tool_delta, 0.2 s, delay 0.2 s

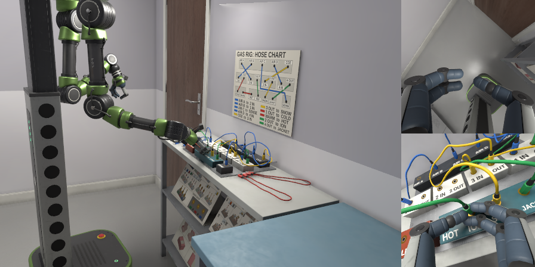R 46 433 1418, 72 62 30, 19 24 -95, 0, tips 0 -9 128, 12 12 132, -12 -2 128. L -503 276 1954, -9 94 33, 87 24 -43, 16, tips 0 17 130, 12 -16 131, -12 -16 130. Base. Camera 1334, 1 24 97, 100 -3 0

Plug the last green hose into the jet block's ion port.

R496502500490480497500t500508495i500488493m500497498 L500500500500500500501t500500500i500501500m500501500 B500500500
